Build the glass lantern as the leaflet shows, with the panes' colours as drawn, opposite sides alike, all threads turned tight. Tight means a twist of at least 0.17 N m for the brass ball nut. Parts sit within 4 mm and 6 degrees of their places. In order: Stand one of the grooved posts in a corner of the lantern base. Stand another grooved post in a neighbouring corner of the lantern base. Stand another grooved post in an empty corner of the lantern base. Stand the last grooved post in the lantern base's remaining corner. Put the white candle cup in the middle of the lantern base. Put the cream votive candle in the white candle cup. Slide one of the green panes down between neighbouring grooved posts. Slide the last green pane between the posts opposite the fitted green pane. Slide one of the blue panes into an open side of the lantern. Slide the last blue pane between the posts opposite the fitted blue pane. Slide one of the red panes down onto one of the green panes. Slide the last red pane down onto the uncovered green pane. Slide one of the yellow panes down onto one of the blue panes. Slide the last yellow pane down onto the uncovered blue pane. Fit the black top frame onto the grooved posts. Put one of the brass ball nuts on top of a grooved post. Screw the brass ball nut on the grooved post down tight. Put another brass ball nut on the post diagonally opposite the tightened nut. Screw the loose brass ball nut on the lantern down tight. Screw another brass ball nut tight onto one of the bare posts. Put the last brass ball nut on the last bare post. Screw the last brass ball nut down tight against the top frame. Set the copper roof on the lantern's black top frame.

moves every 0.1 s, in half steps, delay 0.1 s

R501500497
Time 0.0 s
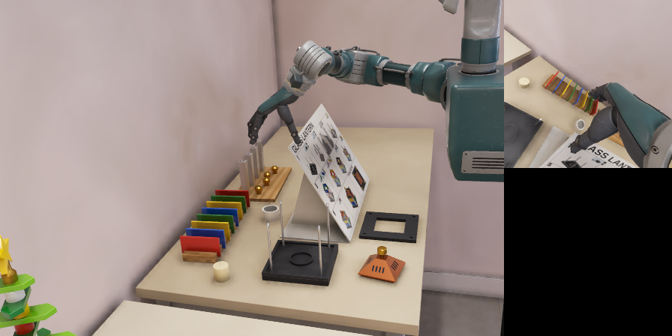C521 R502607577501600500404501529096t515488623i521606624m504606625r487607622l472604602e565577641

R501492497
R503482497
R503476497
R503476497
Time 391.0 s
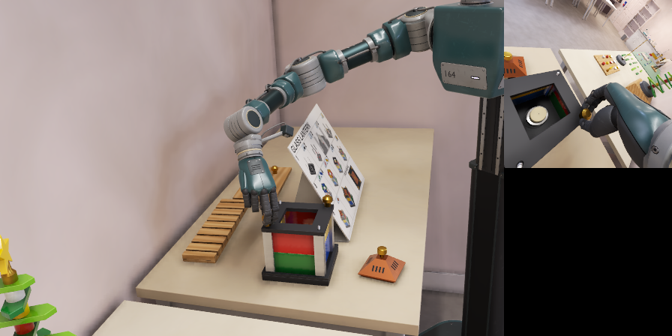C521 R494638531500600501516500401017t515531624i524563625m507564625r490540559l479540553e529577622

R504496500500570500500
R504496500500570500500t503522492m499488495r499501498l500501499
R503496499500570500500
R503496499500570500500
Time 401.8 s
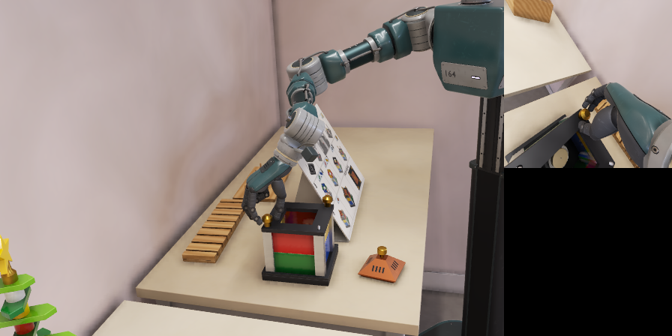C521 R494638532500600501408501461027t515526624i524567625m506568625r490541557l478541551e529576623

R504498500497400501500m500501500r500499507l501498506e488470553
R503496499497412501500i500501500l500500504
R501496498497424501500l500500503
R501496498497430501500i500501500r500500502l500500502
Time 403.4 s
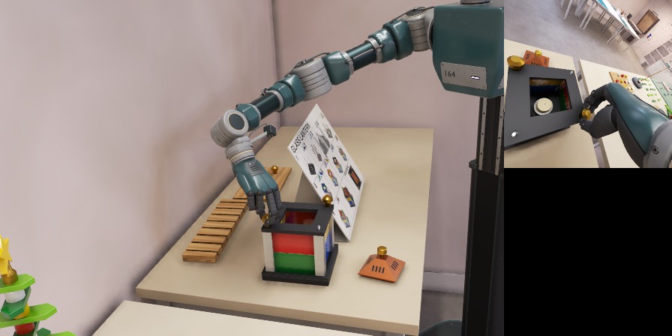C521 R494638531501600500555500416017t515532624i524564625m505563625r491540561l479540555e531577610

R504498500502548501500l500500498
R504498500500574500500t502520493r499500497l500501498
R504498500500580500500t501515495i499494498m501493497l500501498
R504498500499576502500t502517495i498493498m500492497r500501498l500501498
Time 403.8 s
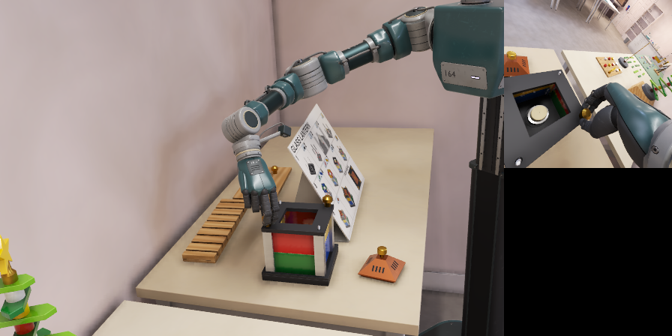C521 R494638531501600501513501401017t514532624i524564625m506564625r490540558l479540553e529578625

R505498498499572502500t502519493i498491497m500490496
R505498498500572500500t503521493r500501499l500501499
R503498499500572500500r499501499e499494515
R503498499499572502500r499502499
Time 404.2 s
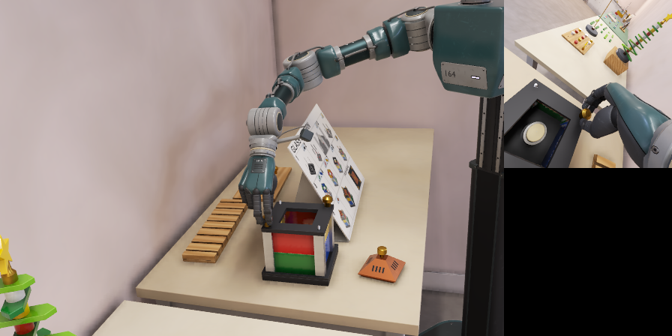C521 R494638531501600501467501406017t514532624i524564625m506564625r490541557l478541551e528575631

R503498499500574500500t503520493
R503498499500584500500
R503498499500594500500
R503498499500602500500t502518494m500491497e509514435
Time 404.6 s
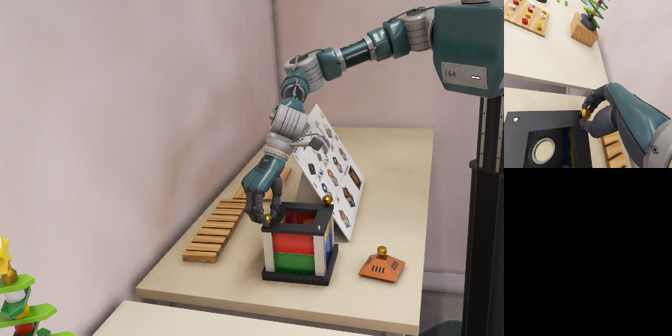C521 R495638531500600500415500447017t515532624i524564625m506563625r490543556l478542551e529578627

R501498498500610500500t502520493i498490497m500490496
R501498498500614500500
R501498498501614498500
R501498498503614499500e543502380
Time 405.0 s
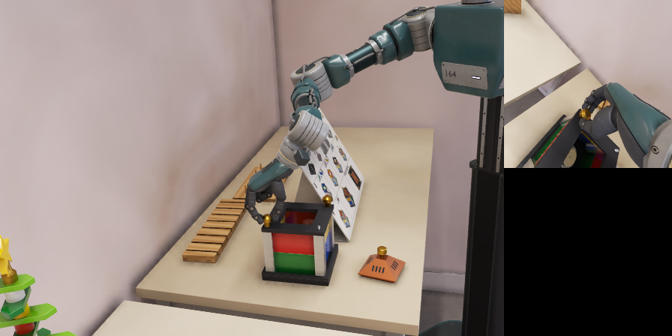C521 R495638531500600499401500515017t515531624i524563625m506563625r490543556l478542551e532581613

R503498499503610499500t502517494i499493498m500492497
R504498500502574501500t501507498i500497499m500497499
Rt501500500i500501500m500501500
R502498501500468500500t500499500i500501500m500501500
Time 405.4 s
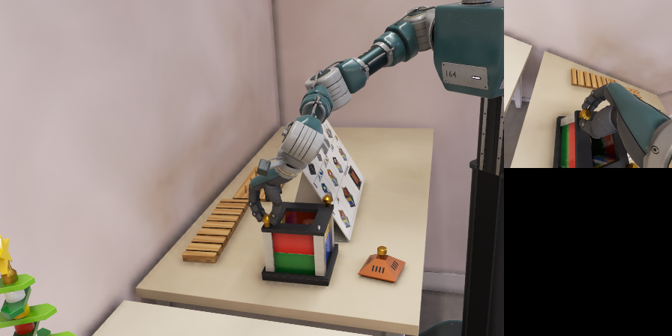C521 R495638531500600500430500571019t515530624i524564625m506564625r490543556l478542551e540581592

R502498501500418500500t500498500i499502500m500501500e461500579
R503500504500394500500t500498500i500502500m500501500
R503500504500386500500t500497500i500503500m500504500
R504500502500384500500t500497500i500501500m500503500e469486608
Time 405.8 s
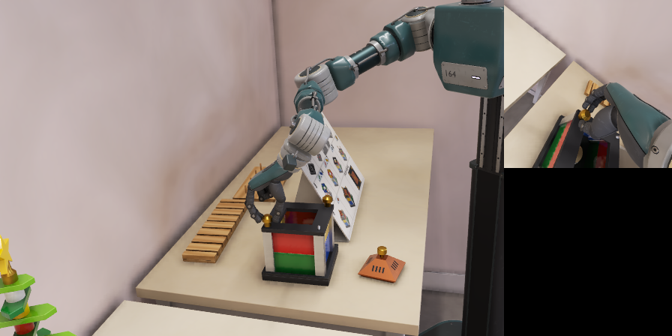C521 R494638531500600500402500521024t515528624i524567625m506566625r490543556l478542551e534581605

R504498500498384499500t500498500
R504498497498390499500t500498500i500501500r500500503l500499503
R503498499497398501500t500499500m500501500r500499504e487476559
R503498499497408501500r500498507l501498506
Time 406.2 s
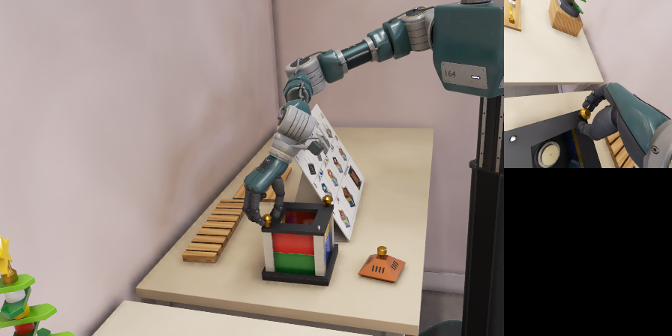C521 R495638532500600501423501436029t515525624i524568625m506569625r490542559l478541553e528576628

R501496498497418501500i500501500
R501498498497426501500r500501503l500500503
R501496498497430501500t500503500i500498500m500497500r500500503l500500503
R501496498498432499500t500505500i500496500m500495500
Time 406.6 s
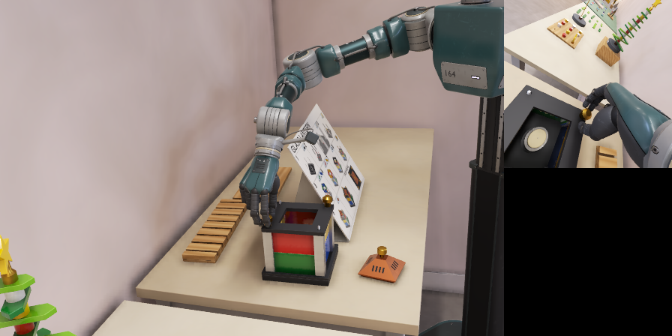C521 R495638532500600501464501407029t515525624i524569625m506569625r490541564l478540558e528574631

R503498499500430500500m500495500
R503498499500430500500t500504500i500496500m500495500
R503500499500426500500t500504500i500496500m500500499
R503500499499418502500t500501500i499500500m500499499
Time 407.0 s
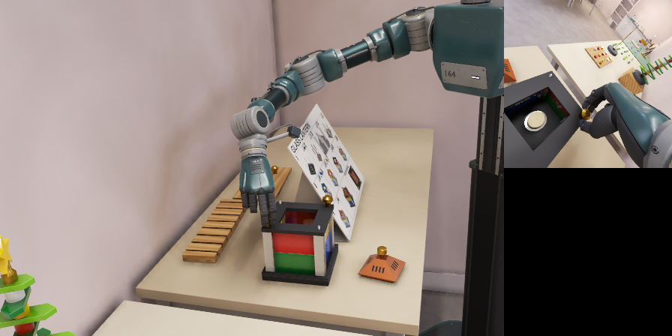C521 R494638531500600501521501402020t515530625i524565625m506564626r490541566l478539560e529578622

R504500500499422502500t501509497i499496499m500495498r500500499l501500498
R505498498499452502500t501518494i499492498m500490497r500500497
Rt502522492i499490497m500489496l501500497
Rt501522492m500491497r500500497
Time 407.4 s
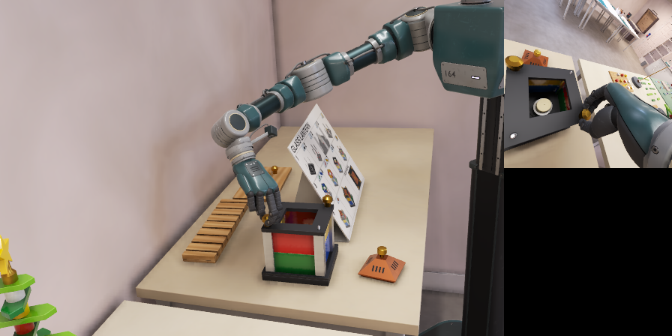C521 R494638531500600500555500416017t516530624i524563625m506562625r490541563l479539558e532577610

Rt501523492i499491497m500490496r500500497l501500497
R504498500502508501500t501522492
R504498500502538501500r500500497l500500498e489500546
R505496503500568500500m499490496l500500498
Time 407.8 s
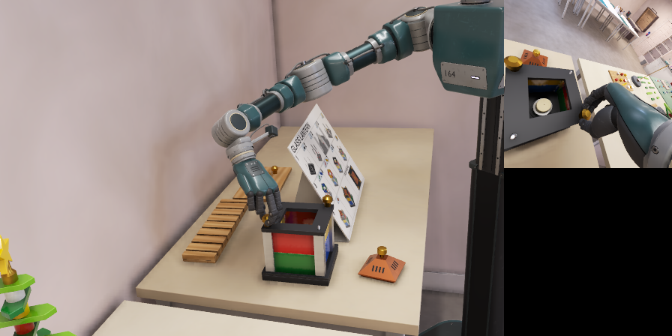C521 R494638531500600501545501411017t515531624i524563625m507562625r490540560l479539555e530577614

R505496503498580499500t501520493i498492498m499491497r500501497l500500498
R504496500498576499500t502521493i498492497m499490496l500501498e489486560
R504496500500572500500t503521493i498491497m500489496r500501498
R504496500500570500500r500501498l500501499
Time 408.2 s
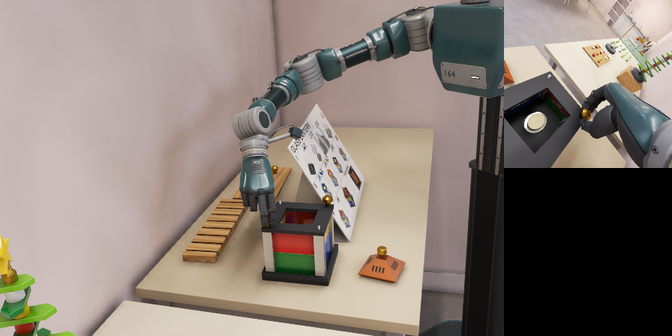C521 R494638531500600500498500400017t514531624i524563625m506563625r490541558l479540552e528576627

R503496499500568500500l500501499e498492517
R503496499500568500500
R504496500500570500500
R503498499500580500500
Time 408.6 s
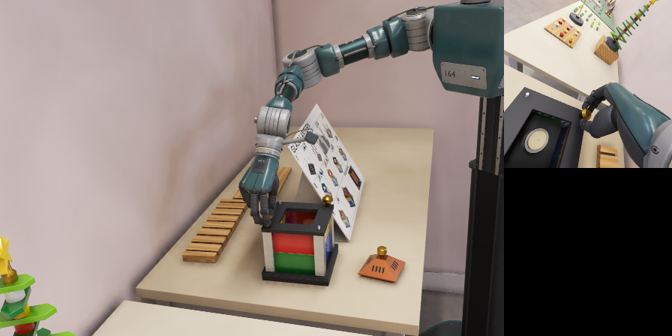C521 R494638531501600500444500417017t514532624i524564625m507564625r490542556l478541551e527573631

R503498499502590501500
R503498499502598501500e507514443
R503498499502606501500
R503498499502614501500e520514406
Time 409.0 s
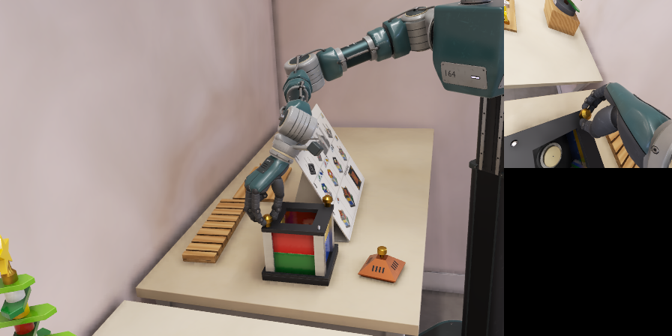C521 R495638531501600500404500473017t515532624i524564625m507563625r490542556l478541551e529577621

R503498499502616501500
R501498498503616499500
R501498498501616498500e549506377
R504498500503596499500t502512497i499495499m499494498r500501500
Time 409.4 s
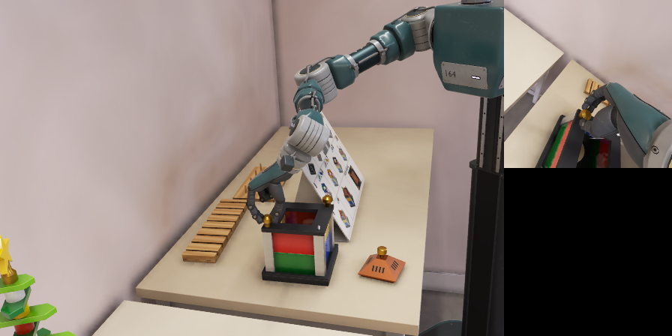C521 R495638531501600499416501554017t514531624i524563625m507563625r490542556l478541551e536579598

R504498500502554501500t500501500i500499500m500499500r500500499
R504498502502498501500t500499500i500501500m500501500r500499500
R504498502500442500500t500499500i500502500m501501500r500499500
R501498503500404500500t500498500i500502500m500502500e456496592
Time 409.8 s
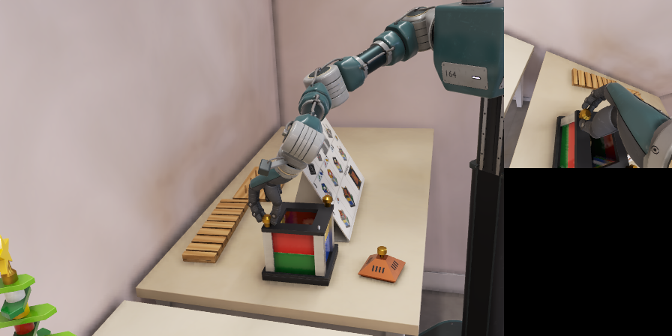C521 R495638531500600500418500557021t515529625i524565625m506565626r490541556l478541551e537580597

R503498504499390502500t500498500i500502500m500502500r500501500
R504498502499386502500t500495500i500503500m500504500r500500503l500499502
R504500502500386500500r500499503l501498505e473484599
R502498501500388500500r500499507l500499504
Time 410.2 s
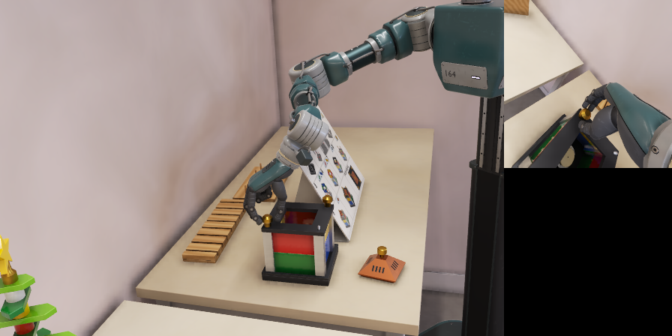C521 R495638531500600501402501478029t514525625i524569625m507569626r490541558l478540553e529577619

R500496500499394502500
R501496498497402501500t501500500r500499503l500500502e490472549
R500496500497416501500r500500502
R498496499497426501500r500500502
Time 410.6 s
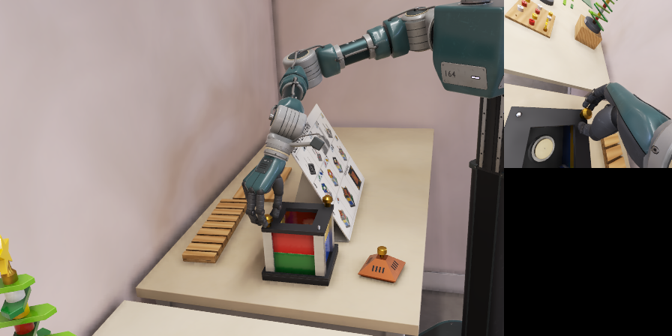C521 R495638532500600501441501419030t515524625i524569625m507570626r491540564l478540557e527572630

R500498500498432499500l500500502
R498496499498434499500t500506500i500495500m500494500r500500502l501500503
R501498498499432502500
R501498498499430502500t500505500i500495500m500494500
